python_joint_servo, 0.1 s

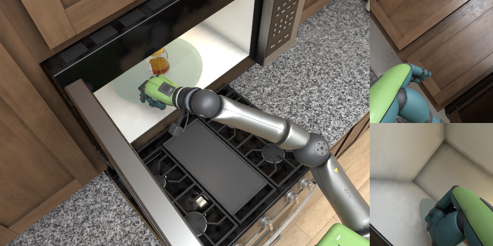R joints 122 -2 -83 42 -101 47 -153, 718 123 574, 55 29 -79, 69 37 62, 0, tips 21 44 80, 17 50 125, 6 44 74, -10 40 66, -22 39 60. L joints 27 58 65 142 69 -89 109, 296 417 544, 84 -52 17, -49 -86 -15, 96, tips 15 12 123, 21 -106 124, 4 -106 125, -13 -107 122, -28 -104 102. Camera 115 267 1328, 51 -22 -83, -52 -85 -9
right.servo_j([2.132, -0.028, -1.450, 0.729, -1.757, 0.821, -2.674])
right.gripper.move(0.000)
right.move_thumb(0.021, 0.044, 0.080)
right.move_index(0.017, 0.050, 0.125)
right.move_middle(0.006, 0.044, 0.074)
right.move_ring(-0.010, 0.040, 0.066)
right.move_little(-0.022, 0.039, 0.060)
left.servo_j([0.464, 1.008, 1.128, 2.472, 1.206, -1.555, 1.901])
left.gripper.move(0.096)
left.move_thumb(0.015, 0.012, 0.123)
left.move_index(0.021, -0.106, 0.124)
left.move_middle(0.004, -0.106, 0.125)
left.move_ring(-0.013, -0.107, 0.122)
left.move_little(-0.028, -0.104, 0.102)

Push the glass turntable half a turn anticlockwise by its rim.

right.servo_j([2.155, 0.090, -1.481, 0.920, -1.789, 0.865, -2.559])
right.move_thumb(0.022, 0.045, 0.080)
right.move_index(0.017, 0.047, 0.124)
right.move_middle(0.006, 0.043, 0.075)
left.servo_j([0.463, 1.009, 1.126, 2.472, 1.204, -1.554, 1.902])
